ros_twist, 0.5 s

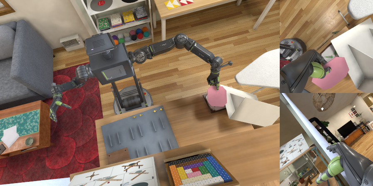R 314 -397 1211, 79 61 -8, 60 -73 32, 96, tips 15 -12 123, 21 106 124, 4 106 125, -13 107 122, -28 104 102. L 386 715 1005, 86 -9 -51, 50 -6 86, 0, tips 19 -41 123, 17 -54 125, 6 -45 63, -10 -43 56, -22 -41 51. Base. Camera 806 167 2226, -42 -2 -91, 25 96 -14

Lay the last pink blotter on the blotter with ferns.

right_twist: {linear: {x: 0.000, y: 0.000, z: 0.000}, angular: {x: 0.00, y: 0.00, z: 0.00}}
right_gripper: {position: 0.096}
right_thumb: {thumb_x: 0.000, thumb_y: 0.000, thumb_z: 0.000}
right_index: {index_x: 0.000, index_y: 0.000, index_z: 0.000}
right_middle: {middle_x: 0.000, middle_y: 0.000, middle_z: 0.000}
right_ring: {ring_x: 0.000, ring_y: 0.000, ring_z: 0.000}
right_little: {little_x: 0.000, little_y: 0.000, little_z: 0.000}
left_twist: {linear: {x: -0.011, y: 0.005, z: 0.001}, angular: {x: 0.00, y: -0.01, z: 0.00}}
left_gripper: {position: 0.000}
left_thumb: {thumb_x: -0.003, thumb_y: 0.002, thumb_z: 0.001}
left_index: {index_x: 0.000, index_y: 0.000, index_z: 0.000}
left_middle: {middle_x: 0.000, middle_y: 0.000, middle_z: 0.000}
left_ring: {ring_x: 0.000, ring_y: 0.000, ring_z: 0.000}
left_little: {little_x: 0.000, little_y: 0.000, little_z: 0.000}
cmd_vel: {linear: {x: 0.000, y: 0.000}, angular: {z: 0.000}}
